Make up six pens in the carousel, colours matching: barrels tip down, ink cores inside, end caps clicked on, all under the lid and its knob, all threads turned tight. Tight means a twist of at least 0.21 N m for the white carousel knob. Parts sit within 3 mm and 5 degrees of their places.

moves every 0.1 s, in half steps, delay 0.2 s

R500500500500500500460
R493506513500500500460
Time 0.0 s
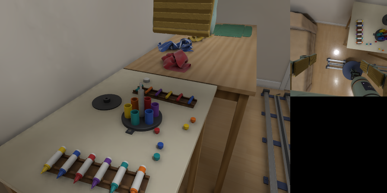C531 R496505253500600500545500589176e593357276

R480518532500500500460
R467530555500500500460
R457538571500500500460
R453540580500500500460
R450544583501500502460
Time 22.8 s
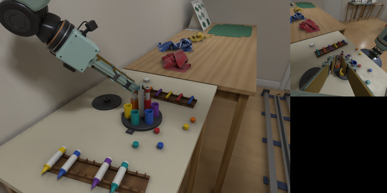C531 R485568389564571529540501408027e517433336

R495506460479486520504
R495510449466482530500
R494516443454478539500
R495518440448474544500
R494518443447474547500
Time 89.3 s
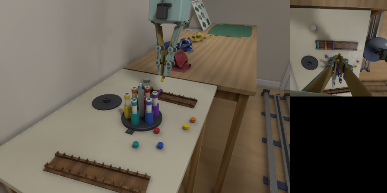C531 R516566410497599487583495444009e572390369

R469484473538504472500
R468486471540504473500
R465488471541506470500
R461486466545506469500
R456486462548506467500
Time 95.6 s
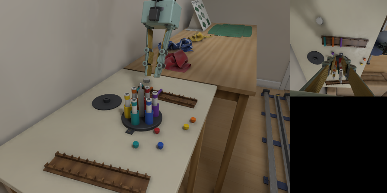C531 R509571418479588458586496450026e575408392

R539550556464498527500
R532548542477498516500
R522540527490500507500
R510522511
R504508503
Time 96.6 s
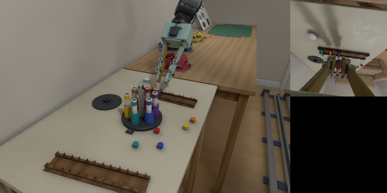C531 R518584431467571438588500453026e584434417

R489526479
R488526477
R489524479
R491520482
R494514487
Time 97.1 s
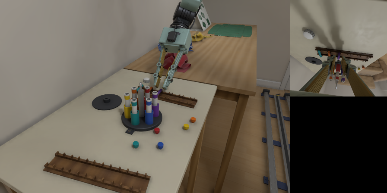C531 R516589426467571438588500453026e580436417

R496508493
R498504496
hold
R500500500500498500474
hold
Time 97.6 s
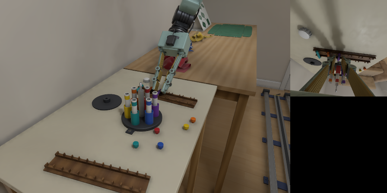C531 R515591424467571438588500453026e579437416

R500500500500500500500
hold
hold
hold
hold
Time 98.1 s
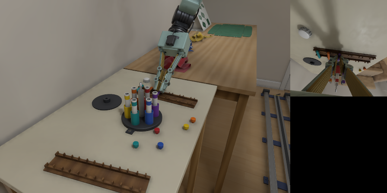C531 R515591424467571438588500453009e579437416

hold
R499478498501500502500
R498458496504500500500
R498454492511500495500
R498464487516502487500
R497470477526504476500
R498466470538504468500
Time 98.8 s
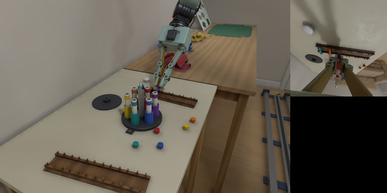C531 R515584423467574441588501452009e580426410

R494464461549502464500
R494466456554496461500
R493470459555492466500
R491476464550488470500
R492478466546486475500
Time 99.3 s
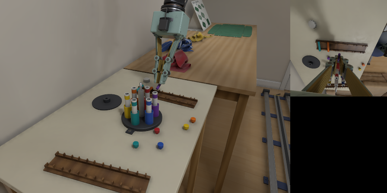C531 R514576414487595472586497449009e571400380

R493480463540484478500
R492480462538484478500
R492482462538486481500
R491482460538486483500
R493484459537484484500
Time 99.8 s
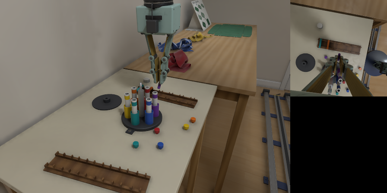C531 R512571405506600507591497459009e562390355

R491484460537484488500
R491484460536482491500
R492484457535480494500
R491484455536480495500
R491486455538480495500
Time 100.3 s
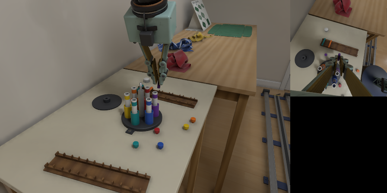C531 R511567394512592539596499472009e554387335

R490486454539478494500
R489488452539474494500
R490494454530478494500
R491502460518486496500
R495506476
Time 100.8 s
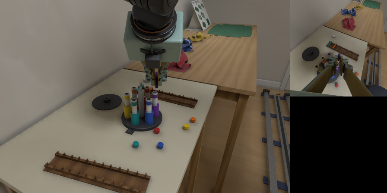C531 R508563382504574567600501493009e544390315

hold
hold
hold
hold
R500502500
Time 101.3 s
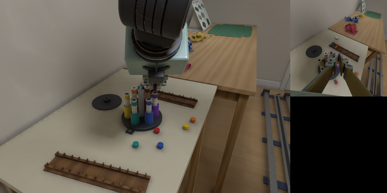C531 R507564378502571570600500497009e542392312

R501506497
R501510497
R500512500
R500512500
R500510500
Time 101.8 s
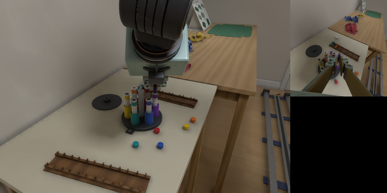C531 R508565378502571570600500497009e541393312

R500510500
R500510500
R500512500
R500510500
R500512500
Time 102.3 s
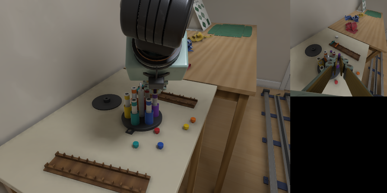C531 R508568378502571570600500497009e539395312

R500510500
R500508500
R500504500
hold
hold
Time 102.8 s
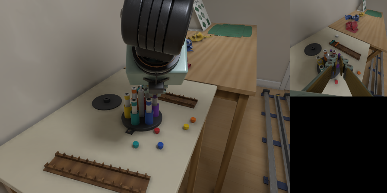C531 R508571378502571570600500497009e537397312

R500500500501500502513
hold
hold
hold
hold
hold
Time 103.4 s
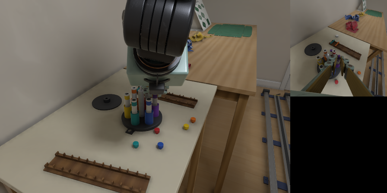C531 R508571378502571571600501497022e537397312

hold
hold
R499484494500498500500
R500470491501498502500
R502462499498502505500
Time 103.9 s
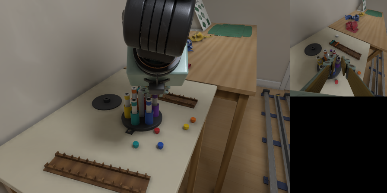C531 R507570377501571571600501497022e538396312

R502470517494506505500
R503478532484514504500
R503486537473520505500
R501496542467524505500
R504498543465524506500
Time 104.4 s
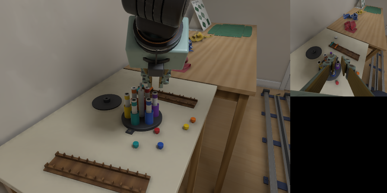C531 R508563382504577563599504489022e547388317

R502502544465524506504
R502502544465522506500
R502504544467520505500
R501506542466518508500
R503508541465518511500
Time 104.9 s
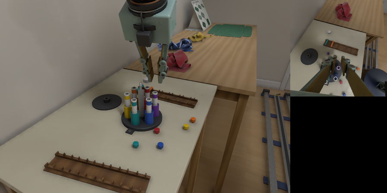C531 R508563392511592536595502467026e557385335

R503510541466516513500
R504510538464514513500
R503510537463514516500
R503510537462514517500
R502510535458514519500
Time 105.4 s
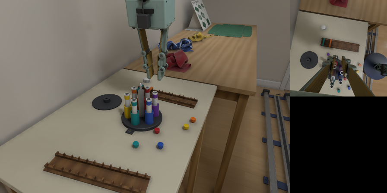C531 R509565402505600506589498454026e564388355

R502512535454514521500
R504512538449508523500
R502516544443504529500
R502516548442498531500
R502518548445492537500
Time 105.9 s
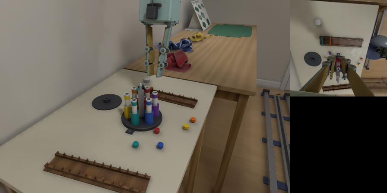C531 R509567412488594467585493448026e572400381

R502518548454490537500
R505522549464494531500
R504530556479498521500
R503546568491504513500
R500556567498506505500
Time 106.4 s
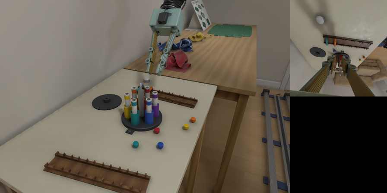C531 R509572426470572438590498456026e578426409

R499560543
R495548516
R498528501
hold
hold
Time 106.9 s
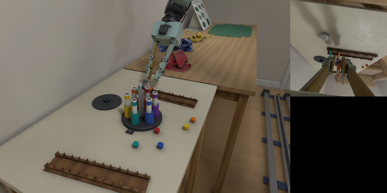C531 R508584436467570437589500454026e578440418

hold
hold
R496508493
R492518484
R488526477
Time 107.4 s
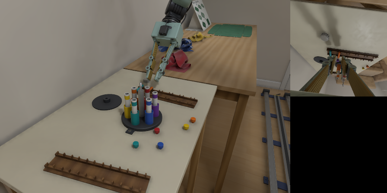C531 R508584436467571438588500453026e578439417

R488526477500502500500
R489524479
R493522481
R494516487500500500500
R496508493
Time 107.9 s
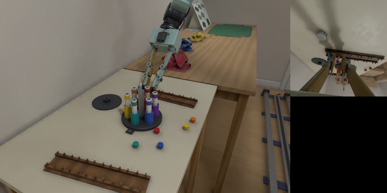C531 R505590430467571438588500453026e575442417

hold
R499500498500500500474
hold
hold
hold
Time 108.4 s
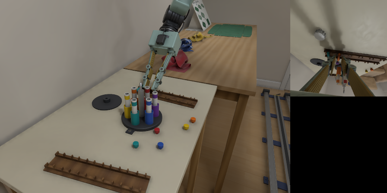C531 R505591429467571438588500453015e574442416

hold
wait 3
R498480496
R496464493
R492458484508502494500
R487468475515504486500
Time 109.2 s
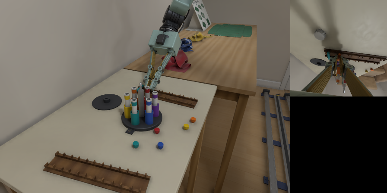C531 R505589429466571438588500452009e575439415

R482470464528506475500
R481468458537508466500
R479466454546508461500
R478468457546508459500
R480472461545508460500
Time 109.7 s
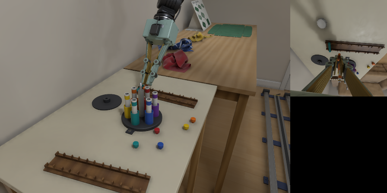C531 R501581421476586455584495447009e568417394

R480476465544508462500
R482478464543508465500
R481478467541508466500
R481478467540510464500
R481478467540510464500
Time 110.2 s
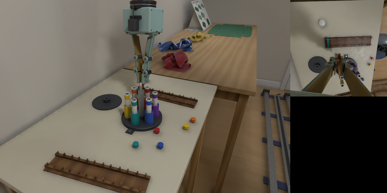C531 R497574411502599490577492437009e555403367

R481478462542510463500
R479478459547510461500
R475474454550510457500
R473472451550510457500
R475476450546510459500
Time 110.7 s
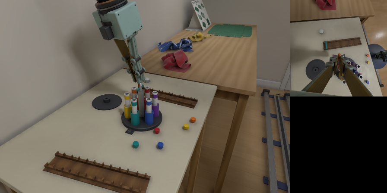C531 R492568401532592522568494427009e537408344

R477484454538508468500
R480494461523504479500
R489500474511502490500
R495504489
hold
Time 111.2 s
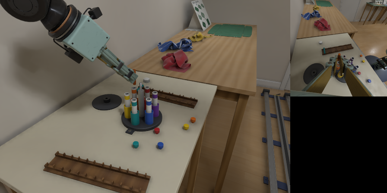C531 R486563389555571544562500422009e521422328

hold
R500500500500500500500
R500502500
R502508499
R502512499
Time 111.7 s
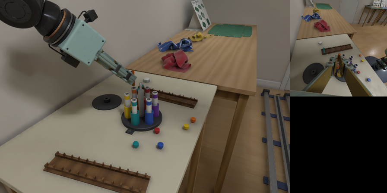C531 R486564389555571544562500422009e521422328

R500512500
R500510500
R500510500
R500510500
R500512500
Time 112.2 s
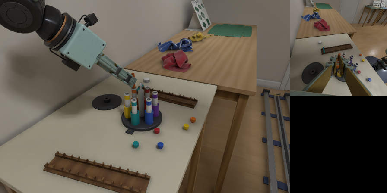C531 R486566389556571544562500422009e520424328

R500512500
R500510500
R500510500
R500510500
R500508500
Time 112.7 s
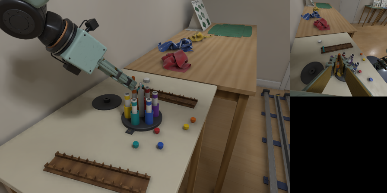C531 R486569389556571544562500422009e519426329

hold
hold
R500500500501500502513
hold
R500500500500500500500
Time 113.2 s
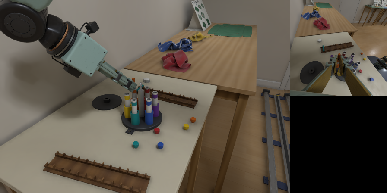C531 R486571389555571544562500422011e518426329

hold
hold
hold
hold
hold
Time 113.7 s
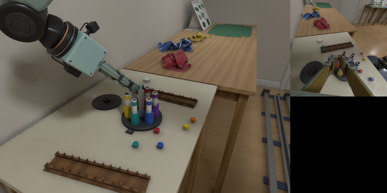C531 R486571389555571544562500422022e518426329

R496484497
R492468497
R496460506496498504500
R504468525490498507500
R514482546479496517500
R514498560466492526504
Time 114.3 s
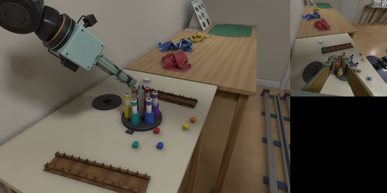C531 R485565389553572543563500422022e522421330

R521508568457490535500
R519516569453488539500
R517518565452488542500
R514516560454490541500
R514518555457490539500
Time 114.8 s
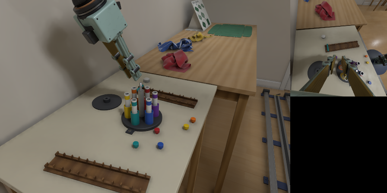C531 R489566405531593521570492429026e542406351

R513518552458490537500
R514518551458492537500
R513522552456492538500
R513524554456490538500
R513526558454490541500
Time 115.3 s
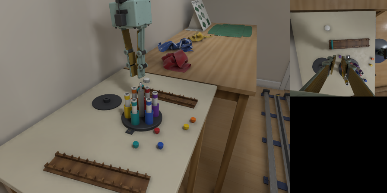C531 R493571418501599487579491439026e559407376

R514528564450490543500
R516532568452490542500
R514534564455492540500
R514534554465494533500
R511536544478496522500
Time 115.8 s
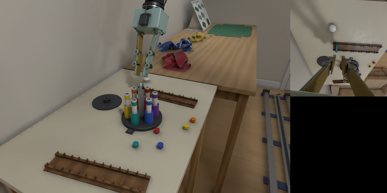C531 R496577433476583449587495451026e571432408

R506532526488500513500
R502518513494502505500
hold
R500502500
hold
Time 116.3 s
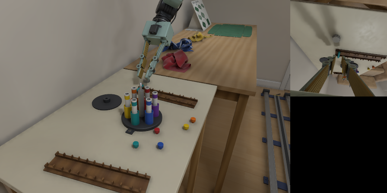C531 R498583442467571437588499453026e574447419

R498504496
R493512490
R489520483
R488526477
R488526477
